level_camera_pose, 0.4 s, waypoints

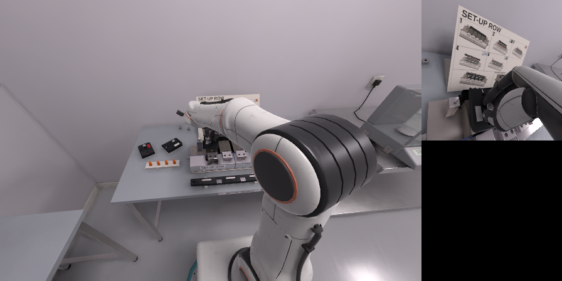R 5 535 606, -2 100 9, 58 -5 81, 6, tips 22 52 176, 34 82 178, 9 78 178, -15 60 81, -31 59 73. Base. Head -6 42. Camera 1500, 0 67 74, 100 0 0
R501634401498600509558495581006t500500500i500500500m500500500r500500500l500500500 B500500500 E500500

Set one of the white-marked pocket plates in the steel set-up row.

R501634401498600509563495578000t500506498i498494498m500498499l500501499
